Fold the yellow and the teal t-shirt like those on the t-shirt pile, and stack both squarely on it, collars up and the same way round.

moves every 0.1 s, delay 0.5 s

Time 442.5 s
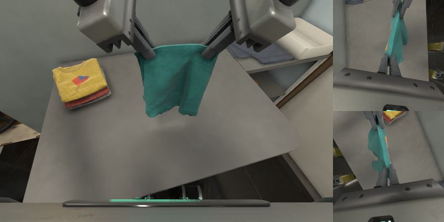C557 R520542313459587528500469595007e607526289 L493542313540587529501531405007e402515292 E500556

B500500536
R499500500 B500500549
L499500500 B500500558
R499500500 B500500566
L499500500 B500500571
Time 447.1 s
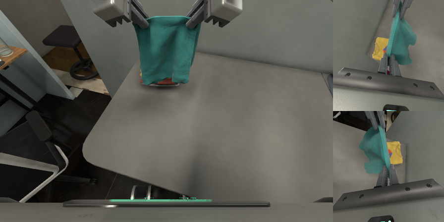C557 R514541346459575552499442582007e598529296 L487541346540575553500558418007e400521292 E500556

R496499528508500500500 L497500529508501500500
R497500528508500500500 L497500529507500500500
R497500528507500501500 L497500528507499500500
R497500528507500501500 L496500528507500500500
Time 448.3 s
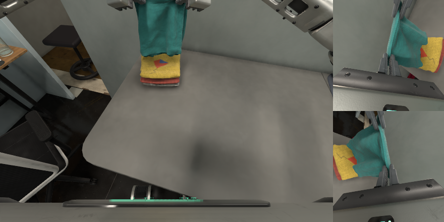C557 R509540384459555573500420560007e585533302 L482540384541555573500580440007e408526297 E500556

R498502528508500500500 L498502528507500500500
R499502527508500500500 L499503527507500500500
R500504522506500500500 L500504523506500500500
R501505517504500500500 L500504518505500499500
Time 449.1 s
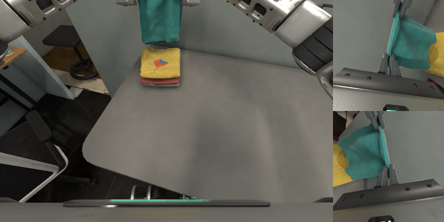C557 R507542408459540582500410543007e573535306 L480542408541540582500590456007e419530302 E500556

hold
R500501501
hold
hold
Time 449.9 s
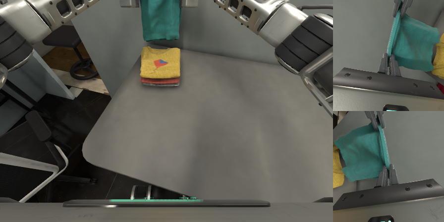C557 R508544416459534585500407537007e566535307 L480544416541534585500593462007e426532305 E500556

hold
hold
hold
hold
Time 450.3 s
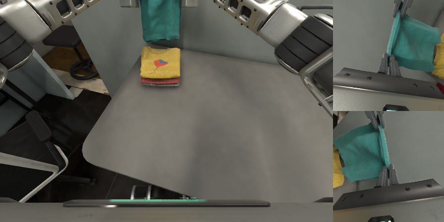C557 R508544416459534585500407537007e566535307 L480544416541534585500593462007e426532305 E500556

hold
hold
hold
hold
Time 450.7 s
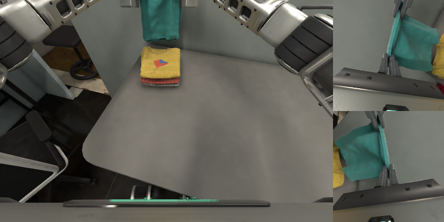C557 R507544416459534585500407537007e566535307 L480544416541534585500593462007e426532305 E500556

hold
hold
hold
hold
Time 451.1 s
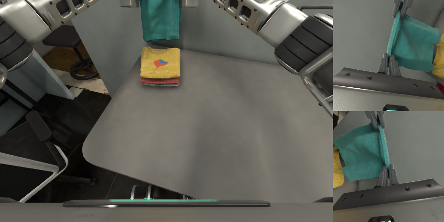C557 R508544416459534585500407537007e566535307 L480544416541534585500593462007e426532305 E500556

R500502500500501500500 L500502500
R500505500 L500505500
R499509499499500500500 L500509500499501500500
R500511499 L500511499
R500513498498500500500 L500512498499500501500
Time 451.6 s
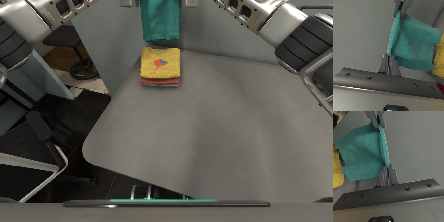C557 R508544416459534585500407537007e566535307 L480544416541534585500593462007e426532305 E500556

R500513497 L499513498498500501500
R499513496498500501500 L499513497498500500500
R500513496498500501500 L499513495498500500500
R500511493497500500500 L499512492497500500500
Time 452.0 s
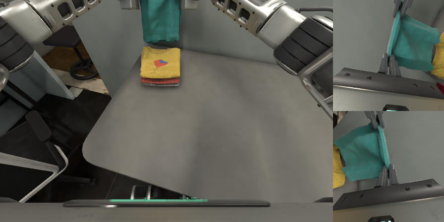C557 R507547416460535585500408538007e566536307 L480547416541535584500592462007e426533304 E500556

R500509490496500500500 L499510490496500500500
R500507488496501500500 L500507488496500500500
R499506488497500500500 L500506487496500500500
R500505487497500500500 L500505487496500500500
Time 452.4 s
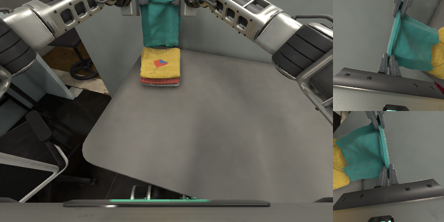C557 R507552414460537584500409541007e566538307 L480552415541537583500592460007e425535304 E500556

R500506487497500500500 L500506487497500500500
R500506487497500500500 L500506487497500500500
R500507488497500500500 L499507488497500500500
R500507488497500500500 L500506488497501500500
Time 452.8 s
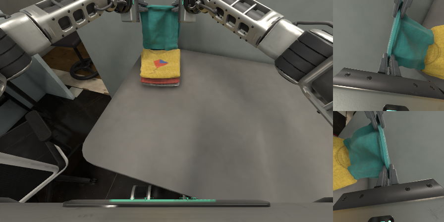C557 R507557410460542582501411546007e570541306 L479557410541542581500589454007e421536302 E500556

R500507488497500500500 L500507488
R500506489498500500500 L500507489498500500500
R500506491498500500500 L500506491498500500500
R500505492 L500504493498500500500
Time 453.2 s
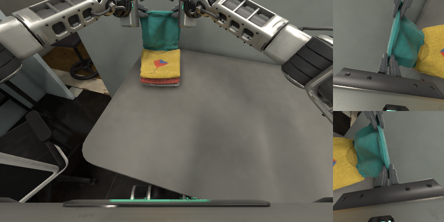C557 R507559405460545580501413549007e573542305 L479559405541545579500587450007e417537301 E500556

R500504494499500500500 L500504494
R500502497
hold
hold
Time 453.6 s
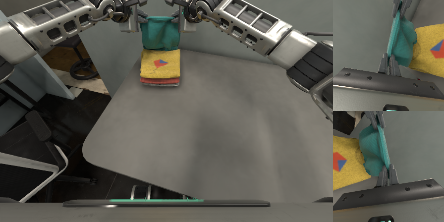C557 R507562399460548578501415553007e577545303 L479562399541548577500585447007e413538299 E500556

hold
hold
hold
hold
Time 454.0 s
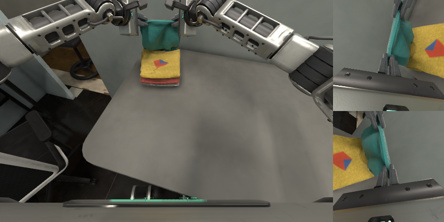C557 R507564397460549577501416554007e578545303 L479564397541549576499584446007e412539298 E500556

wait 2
R500502497499500500500 L500502497499500500500
R500504494 L500504494
R500506491499499500500 L500506491499500500500
R500507490498499500500 L501507489498500500500
R500509488497500500500 L500508488498500500500e494500497
R500510487497500500500 L500509487497499500500
R500510486 L500510486
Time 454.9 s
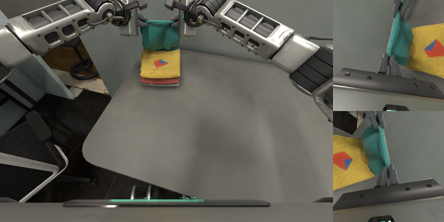C557 R507565396460550577501416555007e579546302 L479564396541550576499584445007e412539298 E500556

R500510486498499500500 L501511486497500500500
R500510487497499500500 L500511487497500500500
R500510487497500500500 L500511486497500500500
R500511487496500500500 L500511486497500500500
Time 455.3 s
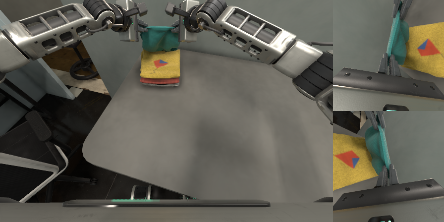C557 R507568391460553575500418558007e582548301 L479568391541552575500582443007e409540296 E500556

R500512487496500500500 L500511487496500500500
R500511487496500500500 L500512487496500500500
R500511487496500500500 L500511487496500500500
R499512487496500500500 L500511487496500500500
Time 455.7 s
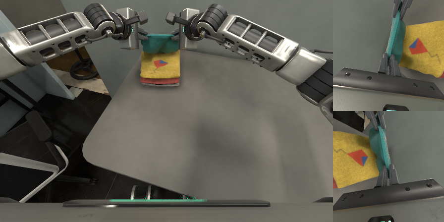C557 R507573385459555573500420561007e585550299 L480573385541555573500579439007e406542294 E500556

R500512487496500500500 L499512487496500500500
R500512487496500500500 L500512487496501500500
R500512487495500500500 L500512488496501500500
R499512487495500500500 L500512488495500500500
